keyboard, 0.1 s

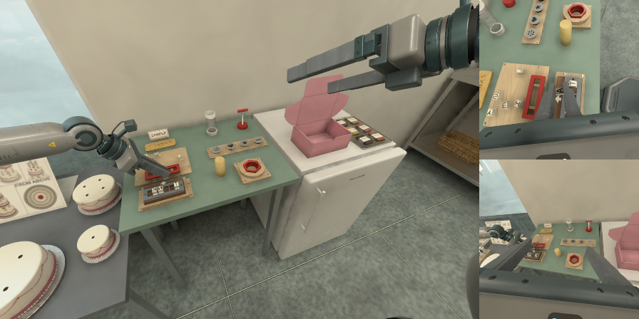R 154 144 393, -59 50 63, 81 35 47, 128. L -263 481 466, 45 84 32, 57 0 -82, 18. Base. Camera 577, 0 67 74, 100 0 0

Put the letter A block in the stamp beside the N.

L> f1 s7 e3 x3
